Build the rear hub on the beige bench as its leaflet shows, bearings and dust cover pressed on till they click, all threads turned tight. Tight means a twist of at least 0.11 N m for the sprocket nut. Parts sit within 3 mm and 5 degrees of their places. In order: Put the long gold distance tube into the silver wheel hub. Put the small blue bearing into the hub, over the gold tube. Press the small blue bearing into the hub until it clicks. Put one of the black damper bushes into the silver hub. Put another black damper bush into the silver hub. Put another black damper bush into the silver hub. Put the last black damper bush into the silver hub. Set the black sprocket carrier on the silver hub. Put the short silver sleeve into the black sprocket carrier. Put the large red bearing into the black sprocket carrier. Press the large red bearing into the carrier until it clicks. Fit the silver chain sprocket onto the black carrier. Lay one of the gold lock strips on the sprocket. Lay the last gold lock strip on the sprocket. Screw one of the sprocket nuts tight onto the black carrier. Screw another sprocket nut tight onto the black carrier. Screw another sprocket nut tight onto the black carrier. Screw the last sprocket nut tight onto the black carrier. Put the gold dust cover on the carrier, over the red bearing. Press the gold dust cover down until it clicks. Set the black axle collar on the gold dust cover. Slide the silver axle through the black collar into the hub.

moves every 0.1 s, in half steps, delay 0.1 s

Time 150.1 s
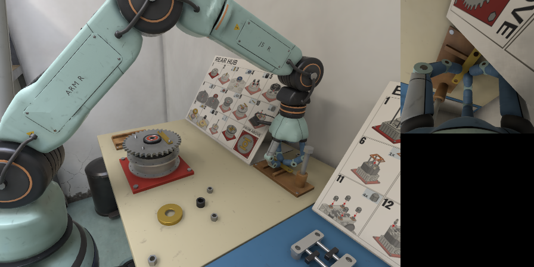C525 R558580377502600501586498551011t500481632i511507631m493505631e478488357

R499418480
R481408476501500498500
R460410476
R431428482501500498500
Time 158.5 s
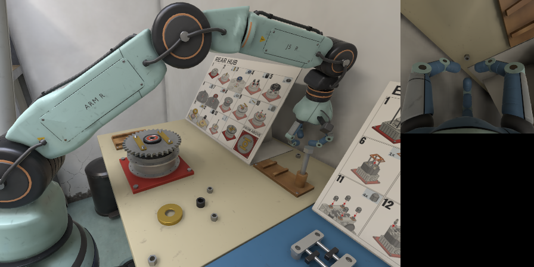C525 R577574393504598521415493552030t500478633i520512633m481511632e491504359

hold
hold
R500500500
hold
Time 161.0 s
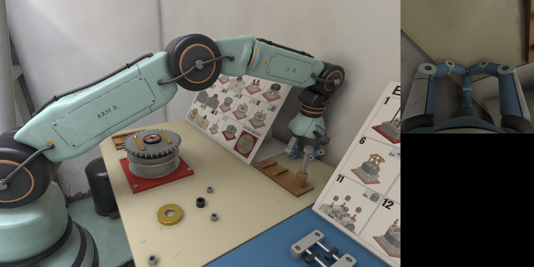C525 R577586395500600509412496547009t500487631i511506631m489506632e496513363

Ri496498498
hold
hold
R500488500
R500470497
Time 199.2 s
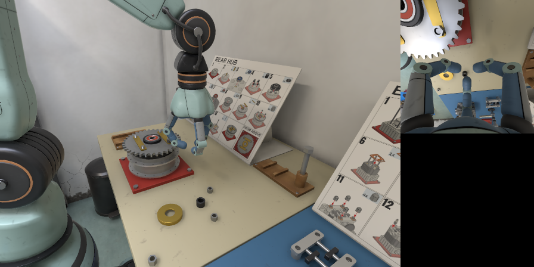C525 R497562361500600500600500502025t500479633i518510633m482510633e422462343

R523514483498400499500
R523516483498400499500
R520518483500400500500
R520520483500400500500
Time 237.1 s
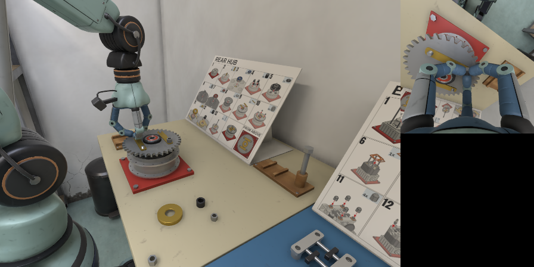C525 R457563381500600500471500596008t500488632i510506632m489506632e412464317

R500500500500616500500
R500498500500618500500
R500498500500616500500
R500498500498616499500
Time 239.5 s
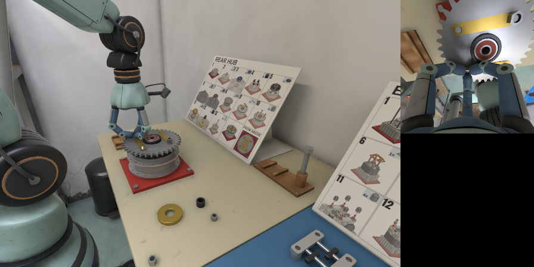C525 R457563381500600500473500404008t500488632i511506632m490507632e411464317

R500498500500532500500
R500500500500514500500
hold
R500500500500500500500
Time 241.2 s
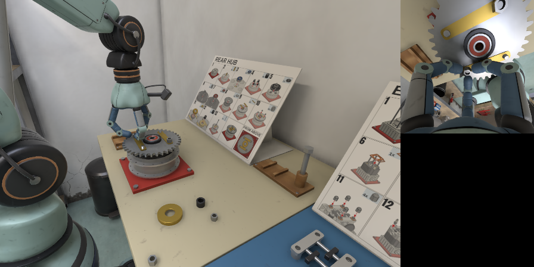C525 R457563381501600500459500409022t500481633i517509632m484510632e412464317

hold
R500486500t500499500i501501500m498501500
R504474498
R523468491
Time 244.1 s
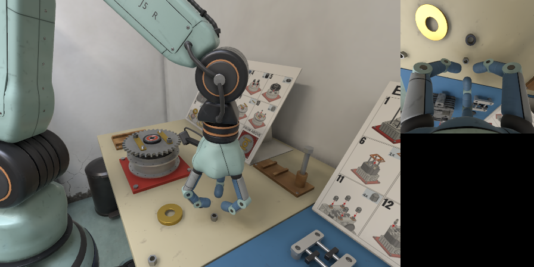C525 R509576332501600500596499529025t500480633i518510633m482510632e438465345

R496536499
R500544500
R500538500500498500500
R500522500
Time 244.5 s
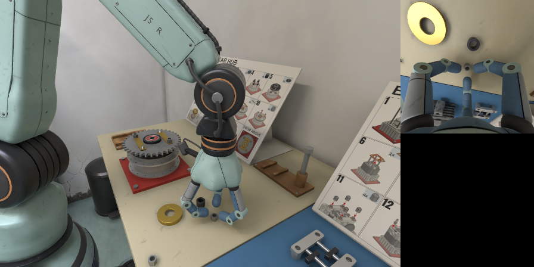C525 R508584332500600500596500529025t500480633i518510633m482510632e444466344

R499510502
hold
R500500500
hold
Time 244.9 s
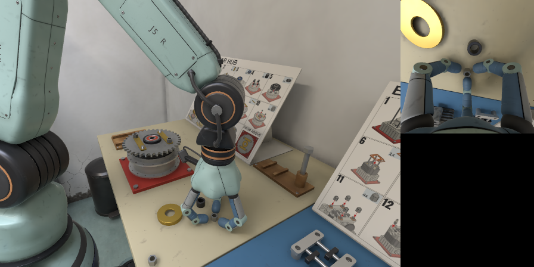C525 R508586332500600500595500530025t500480633i517510632m482510632e444467344

Rt500505500i496498500m504498500
hold
Rt500505500i496497500m504498500
Rt500504500i496497500m504498500
Rt500504500i496497500m504497500
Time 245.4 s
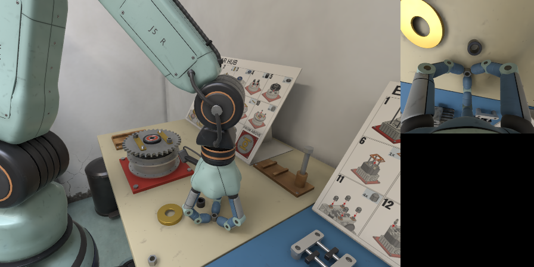C525 R508586332500600500595500530014t500485633i513507633m487508632e444467344

Rt500504500i496498500m504497500
Rt500499500i499500500m500499500
R500502500t500501498i497499497m503499497
Rt500503497i494497496m505497496
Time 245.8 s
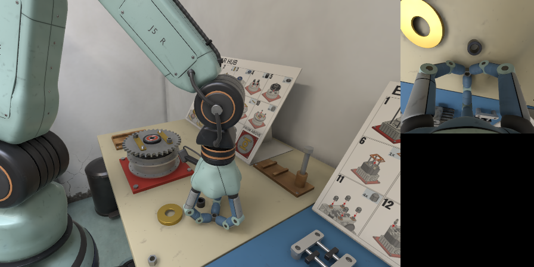C525 R508586332500600500595500530011t500486633i511506633m488507633e444467344

Ri495497496
hold
hold
R500502500
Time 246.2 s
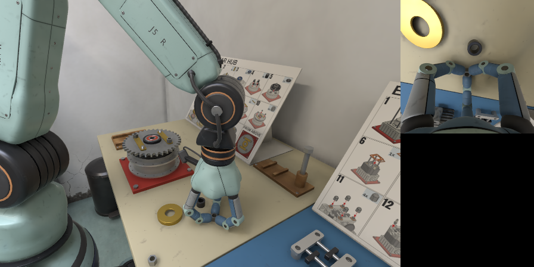C525 R508586332500600500595500530009t500487632i510506632m489506632e445467344

hold
R500502500
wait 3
R500486500
R499470502500494500500
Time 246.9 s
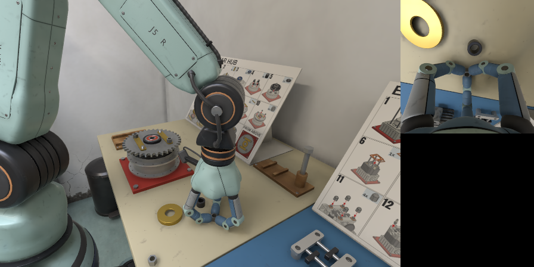C525 R508586332500600500595500530009t500487632i510506632m489506632e444466344

R496446507500462500500
R493430518500426500500
R488432529500408500500
R484440539502402501500
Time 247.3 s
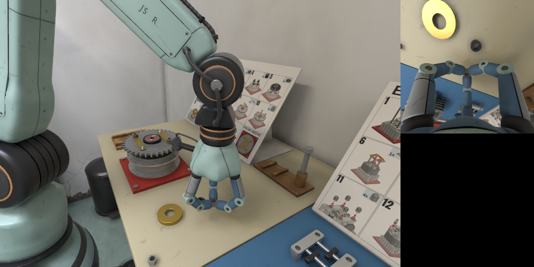C525 R507574335500600500578500562009t500487632i510505632m489506632e434464345

R481450547502400501500
R478462550502402501500
R472472550502402501500
R470476550502402501500
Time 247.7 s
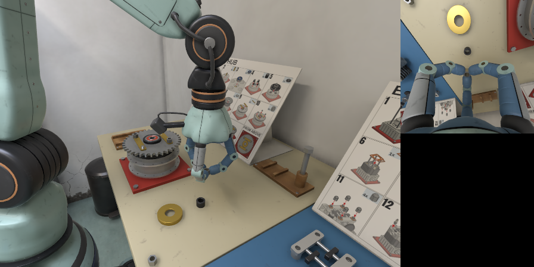C525 R503564345500600500515500599009t500487632i510506632m489506632e424463345

R465480549500400500500
R459484547500400500500
R452490543502400501500i497498498
R449492538502402501500
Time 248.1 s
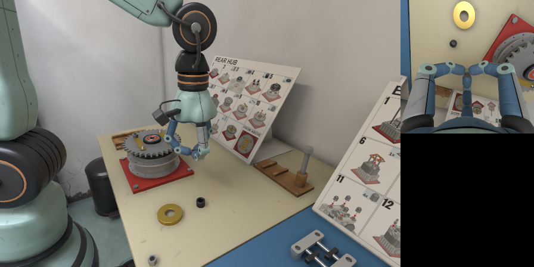C525 R494560355500600499443501582009t500487632i510506632m489506632e415462341

R444492534502402501500
R437492530502400501500
R429496523502400501500
R428498519502404501500
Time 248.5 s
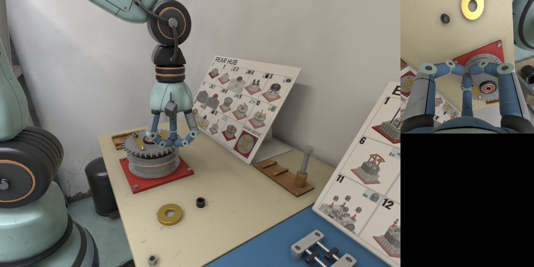C525 R481558363501600499402501521009t500487632i511505632m489506632e405463333

R432500515500420503500
R438504510500442503500
R458508506502470501500
R476510503502490501500
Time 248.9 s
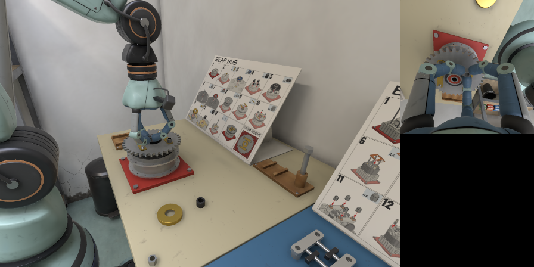C525 R467559365501600499405500469009t500487632i511505632m489506632e398465323

hold
R499502502
hold
hold
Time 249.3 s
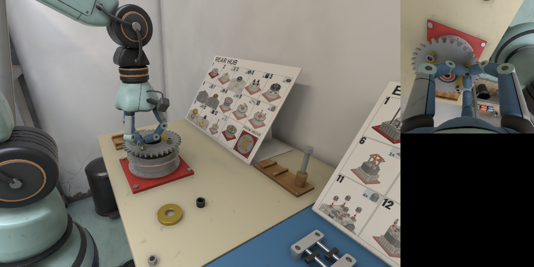C525 R465560366500600500406500467009t500487632i511505632m489506632e398465323

R500500500
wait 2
R500502500500498500500
R499506502500494500500
R499508502500492500500
R499510502
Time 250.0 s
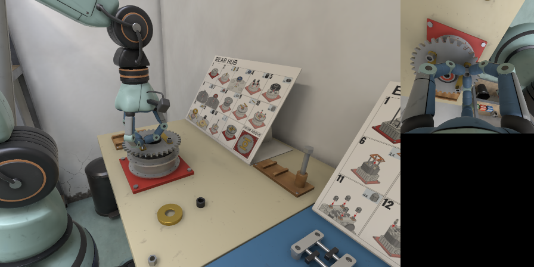C525 R465561366500600500407500464009t500487632i511505632m489506632e398465323

R500510500
R500508500
R500506500
R500498500i497498498m502498498
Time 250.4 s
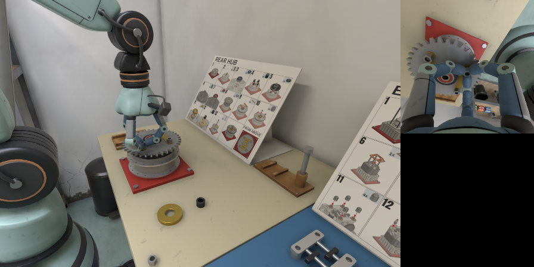C525 R465563366500600500407500463009t500487632i512505632m490506631e399464323

hold
Ri496498498
hold
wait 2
R499498502500524500500m503498498
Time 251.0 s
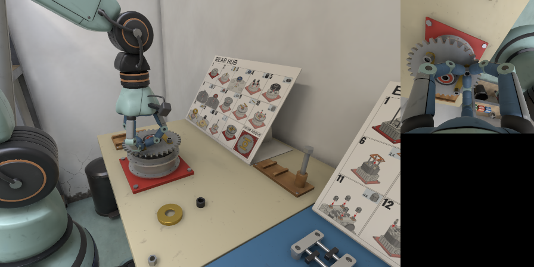C525 R465563366500600500407500463010t500487632i512505632m489506632e399464323

R499498502500550500500i495497497m504498498
R499498502500578500500
R499500502500600500500m503498498
R500500500498612499500
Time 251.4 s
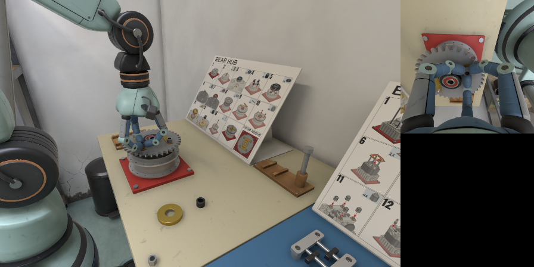C525 R465563366500600500401500517009t500487632i512504632m490506632e399464324

R500500500498614499500
R499498502500612500500
R499498502500612500500
R500500500499612502500
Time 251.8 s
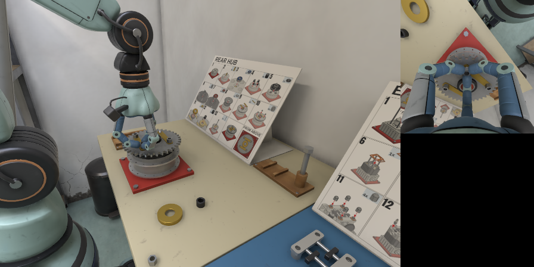C525 R465563366500600500446500584009t500486632i511504632m489506632e399465323

R498500499499614502500
R497500500498612499500
R497500500498610499500
R500498500500614500500
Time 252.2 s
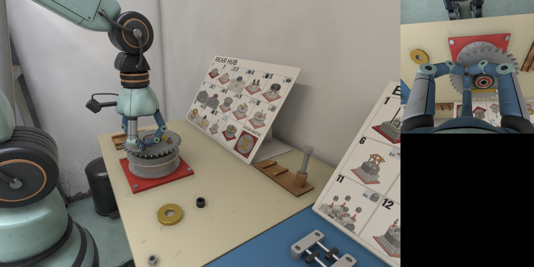C525 R465563366500600500528500596009t500487632i511505632m489506632e399464323

R500500500500610500500
R499500502498610499500
R497500500498614499500
R498500499500612500500
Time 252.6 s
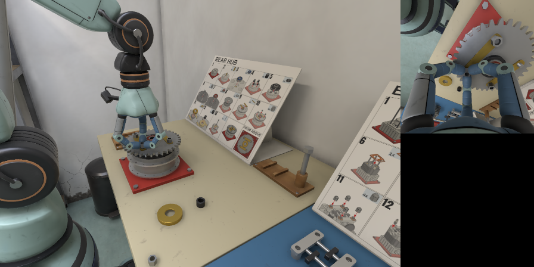C525 R465563366500600500590500544009t500487632i511505632m488506632e399464323

R500500500500614500500
R499500502500612500500
R499498502500612500500
R497498500498610499500
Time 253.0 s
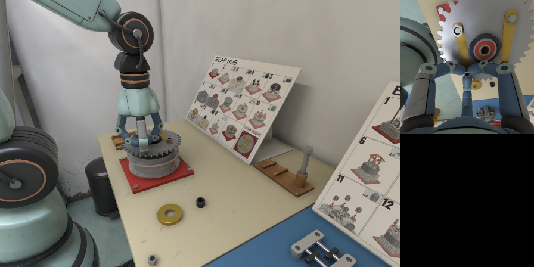C525 R465563366500600500592500461009t500488632i511505632m489507632e399464324

R497500500498610499500t500503498i495498497m504496498
R499500502500614500500i495498496m503496497
R499500502500612500500
R499500502498612499500
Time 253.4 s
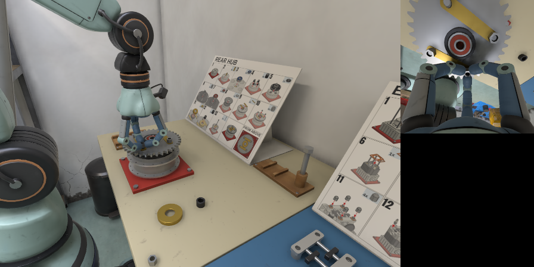C525 R465563366500600500534500406009t500488632i511506632m489507632e399464324

R497500500498612499500
R497500500500610500500
R499498502500608500500i494498496
R499498502498594499500m503497498
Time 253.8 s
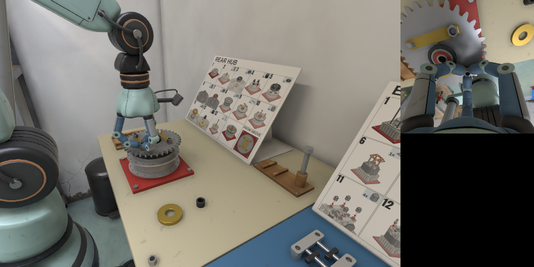C525 R465563366500600500454500411009t500488632i512506632m489506632e399464324

R499498502498572499500
R499496502500540500500
R499494502500514500500
hold
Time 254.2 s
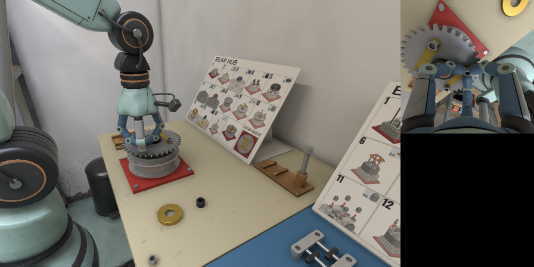C525 R465563366500600500426500432009t500488632i512506632m489506632e399464323

R499496502500500500500
hold
hold
R500500500500500500500
hold
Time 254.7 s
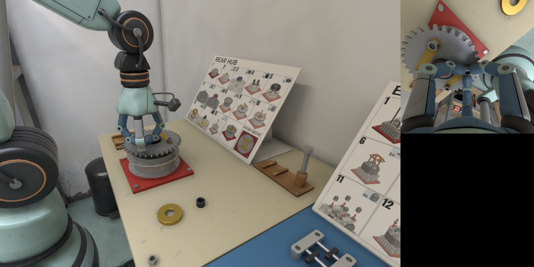C525 R465562366500600500426500433009t500488632i512506632m489506632e399464324

hold
hold
R500500500500500500500
hold
hold
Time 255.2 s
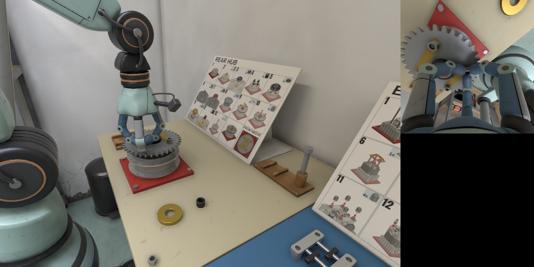C525 R465563366500600500426500433009t500488632i512506632m489506632e399464324

hold
R499498502500492500500t500502499i495498497m502499499
R499496502500480500500t500501500i499499500m501500500
R500496500500460500500t500499500i501501500m499501500
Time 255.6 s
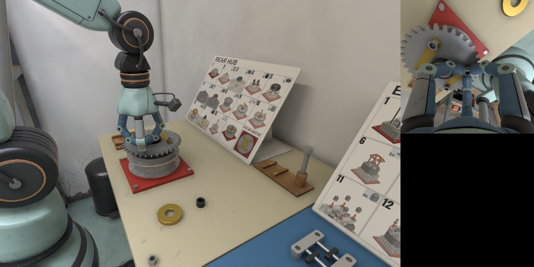C525 R465562366499600500430500428010t500487632i512506633m489506632e399464324

R498498499500440500500t500496500i503502500m497502500
R497500500500418500500i503501499
R499500502500396500500
R500500500502388501500
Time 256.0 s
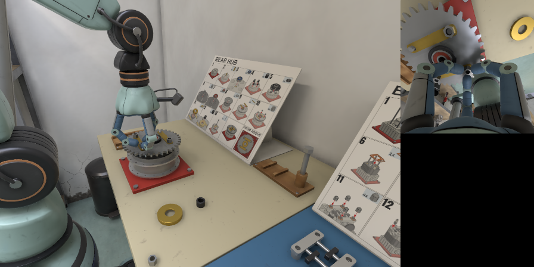C525 R465562366500600500483500402017t500484632i515508632m486508632e399465323

R500500500502384501500
R500500500502388501500m499500500
R500502500500386500500t500499500i500501500m499501500
R500502500500384500500
